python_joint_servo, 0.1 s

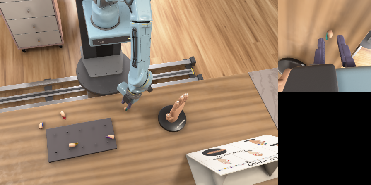R joints -15 45 -15 97 -16 37 60, 630 6 59, 14 -22 -96, -86 -51 -1, 24. Torso joints 496. Base. Camera 1141 -174 1129, -46 20 -87, 23 97 10
arm.servo_j([-0.262, 0.788, -0.258, 1.688, -0.274, 0.651, 1.046])
arm.gripper.move(0.024)
torso.move(0.496)
base.move(0.000, 0.000, 0.000)

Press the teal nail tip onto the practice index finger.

arm.servo_j([-0.263, 0.787, -0.259, 1.688, -0.274, 0.651, 1.046])
